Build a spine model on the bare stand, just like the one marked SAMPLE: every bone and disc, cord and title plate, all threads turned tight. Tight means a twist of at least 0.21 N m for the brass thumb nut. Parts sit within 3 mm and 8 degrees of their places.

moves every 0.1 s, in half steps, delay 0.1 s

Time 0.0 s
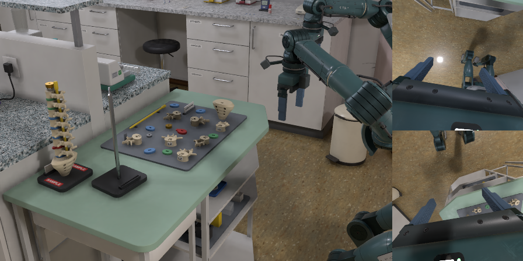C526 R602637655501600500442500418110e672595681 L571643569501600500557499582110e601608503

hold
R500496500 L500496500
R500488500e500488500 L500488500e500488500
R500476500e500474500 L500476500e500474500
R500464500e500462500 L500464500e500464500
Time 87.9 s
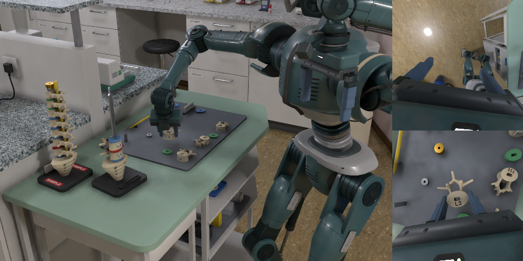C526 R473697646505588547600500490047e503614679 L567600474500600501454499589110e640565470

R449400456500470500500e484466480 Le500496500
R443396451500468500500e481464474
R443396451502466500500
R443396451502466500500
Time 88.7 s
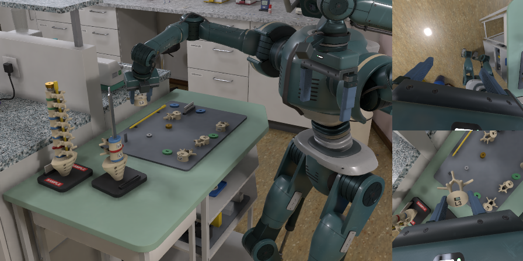C526 R449653626483588543593500537047e497600669 L567600474500600501454499589110e640565470

R443406439500466502500
R444416429502466502500e482454433
R443424419502466502500
R444434411500466502500
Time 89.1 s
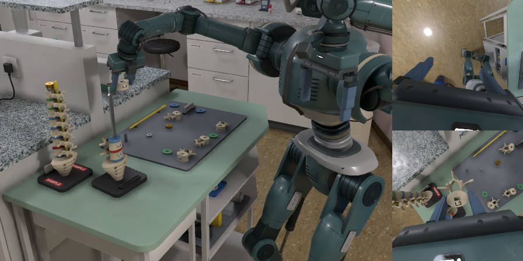C526 R437634612473588538581499559047e493592657 L567600474500600501454499589110e640565470

R447444407500468500500
R456456416500472500500
R466468433500478502500
R475478455500484502500
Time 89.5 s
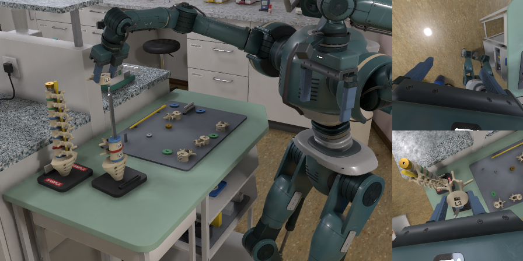C526 R427623593466589531566499575047e490586638 L567600473500600501454499589110e640565470

R485486474500490502500
R493494487
hold
hold
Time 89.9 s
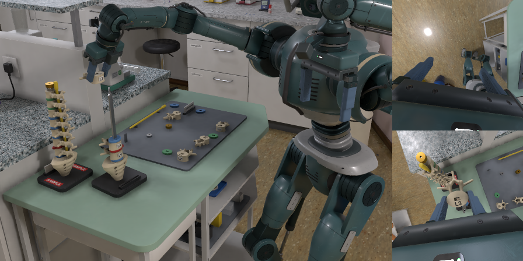C526 R424620588463588529561500579047e490585631 L567600473500600501454499589110e640565470

hold
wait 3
R511502493
R524502487
R534502482
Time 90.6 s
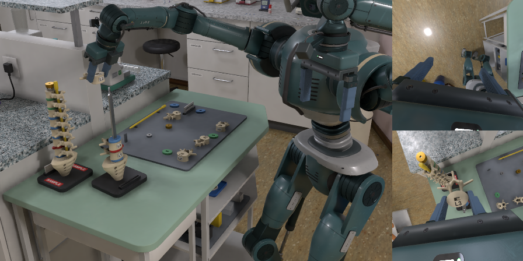C526 R425620588463588529561500579047e490585631 L567600474500600501454499589110e640565470

R539502480
R530504485
R517506492502500500500
R509510495
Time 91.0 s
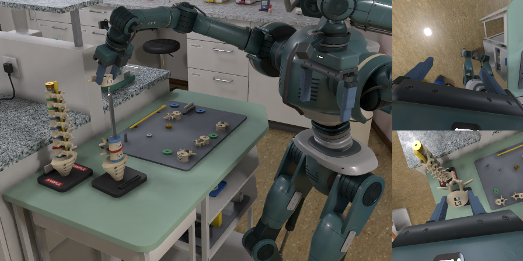C526 R432621584463588529561500579047e490584633 L567600473500600501454499589110e640565470

R502512498500500500500
R500512500
R500510500
R500506500
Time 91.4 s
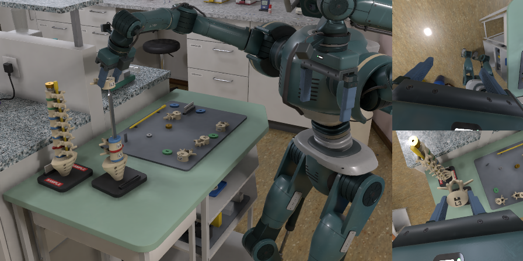C526 R433623583462588529561500579047e490585633 L567600473500600501454499589110e640565470

hold
hold
R500512500
R500524500
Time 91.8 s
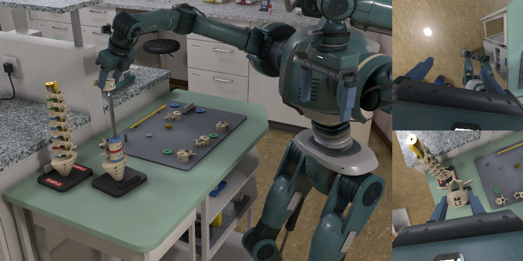C526 R433624583462588529561500579047e490586633 L567600473500600501454499589110e640565470

R500536500
R498544500
R498558500502500502500
R498570500504500504500
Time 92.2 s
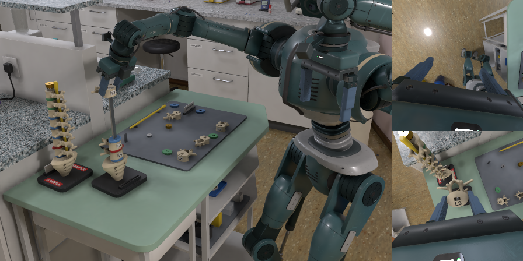C526 R433631583463588529561500579047e489589634 L567600473500600501454499589110e640565470

R498566502507500511500
R498556502512500518500
R496552502516500520500
R496556502518500522500
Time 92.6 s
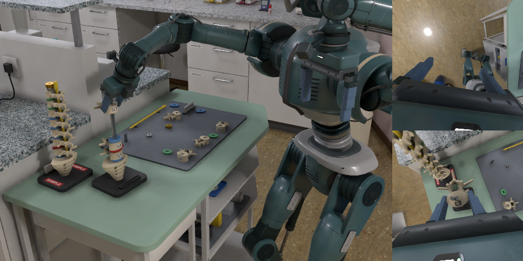C526 R433644583456583534561500579047e488594634 L567600473500600501454499589110e640565470

R496566502512500516500e496522483
R496576500507500509500e496526483
R498568500
R498554500
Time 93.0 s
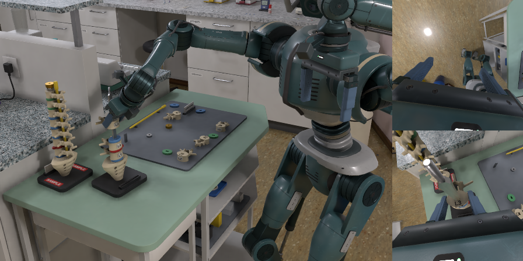C526 R433658584447574541561500579047e487599631 L568600473500600501454499589110e640565470

R498536500
R498520500
hold
hold
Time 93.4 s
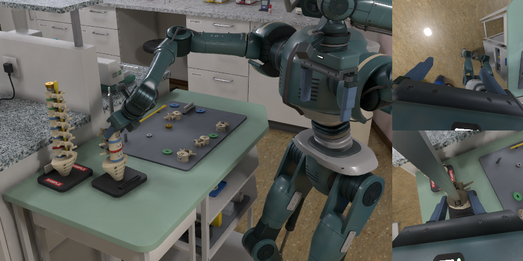C526 R433666584447574541561500579047e486603630 L568600474500600501454499589110e640565470

hold
R498504500500500500513
hold
hold
hold
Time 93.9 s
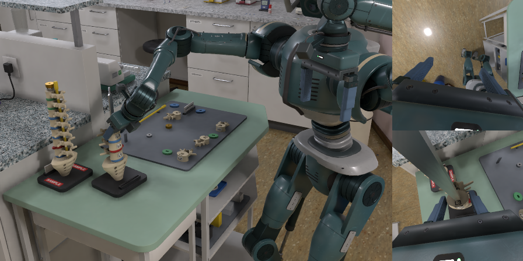C526 R433667584446574541561500579058e486603629 L567600474500600501454499589110e640565470

R509492493
R522482482
R541468475500502500500
R561456475500504500500
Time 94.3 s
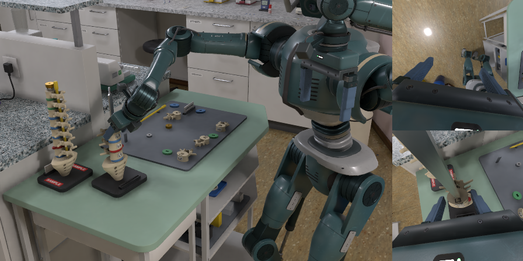C526 R435665582446574541561500579060e486602629 L567600474500600501454499589110e640565470

R571454492500506500506
R576464521500510500500e504474521
R568484556500514498500e507466543
R556510589500516498500e508478567
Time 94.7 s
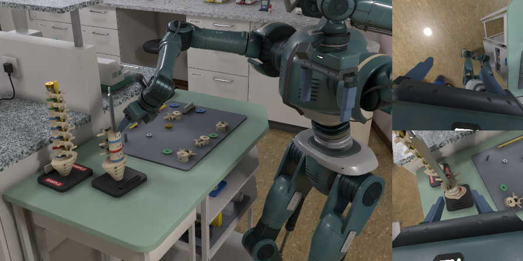C526 R449656581448574543564501577066e487597630 L567600473500600501454499589110e640565470

R546528608500516498500e510500586
R541536616500516498500
R541536616500516500500
R541534616500516500500
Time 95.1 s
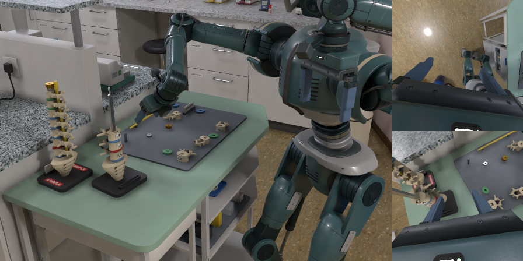C526 R460660602453574548572500569066e489596647 L567600473500600501454499589110e640565470

R541534614502516498500
R543536614500514498500
R541536612500514498500
R541534614500516500500
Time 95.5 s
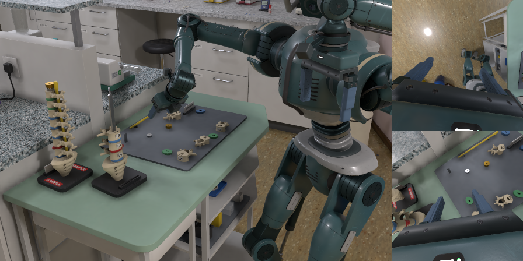C526 R468667626459574553579500561066e496601668 L567600473500600501454499589110e640565470

R541534614500516500500
R543536614500514500500
R543536612500514498500
R541534614502514498500
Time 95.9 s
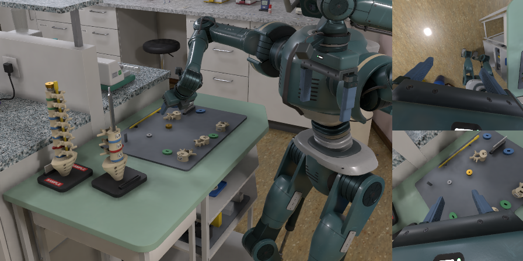C526 R477675651465574557585501552066e513609689 L567600473500600501454499589110e640565470

R539534613502516500500e610518561 Le502500500
R541534614500516500500e609506549
R541532614500514500500
R541532612500514502500
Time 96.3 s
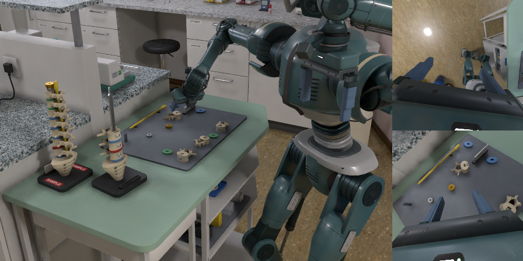C526 R486682675472575561591500542066e536613703 L567600474500600501454499589110e640565470

R541534614500514500500
R541534612500514500500
R539534609500514500500e574492505
R538532607500514500500e560494501
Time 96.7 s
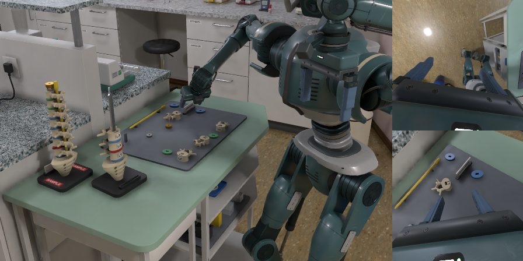C526 R494689700478575563595500533066e556611707 L567600474500600501454499589110e640565470

R535528595500512500500e546494501
R529524578500510500500e532496500
R519516557500508500500
R514510536
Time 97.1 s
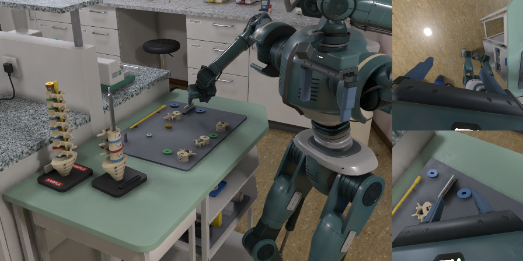C526 R501695720484575565597500524066e567610708 L567600474500600501454499589110e640565470

R508506519500502500500
R503502506
hold
hold
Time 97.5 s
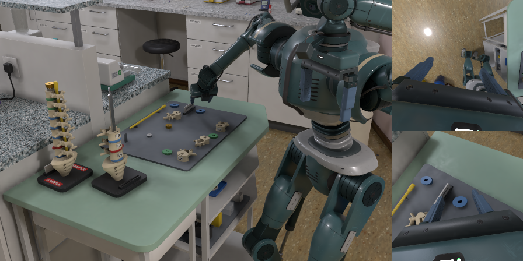C526 R503697725486575565598500522066e568610707 L567600474500600501454499589110e640565470

R500500500
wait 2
R498518502500502500495e478496501
R498536504500502500492e456494501
R498544504e446494500
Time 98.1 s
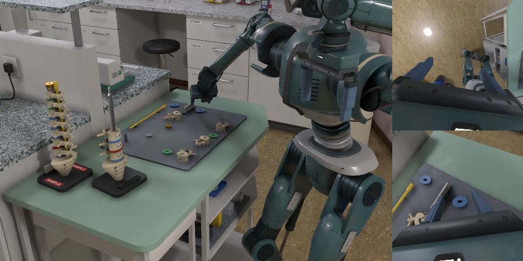C526 R503699726486575565598500521060e567610708 L568600473500600501454499589110e640565470

R500540502e448492498
R500528500e458494497
R500516500e472498497
R500508500
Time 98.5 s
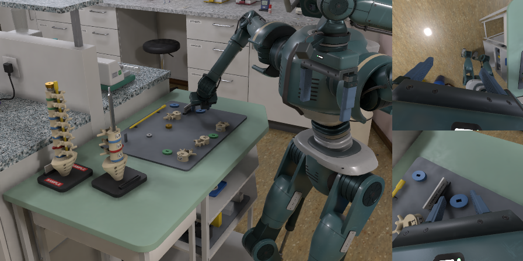C526 R503707726486574565598500521058e556608707 L567600474500600501454499589110e640565470

hold
hold
R500500500500500500484
hold
hold
